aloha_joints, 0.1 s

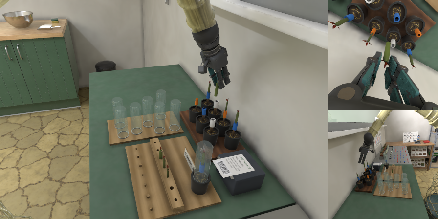R joints 133 24 6 89 -63 -25 58, 911 -441 247, 43 -18 -89, 38 93 0, 19. Torso joints 719. Base. Camera 133 -760 644, 66 51 -55, 62 -79 1
[2.315, 0.424, 0.112, 1.562, -1.102, -0.442, 1.007, 0.17, 0.719, 0.000, 0.000, 0.000]

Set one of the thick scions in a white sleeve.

[2.236, 0.412, 0.151, 1.467, -1.074, -0.449, 0.973, 0.16, 0.719, 0.000, 0.000, 0.000]
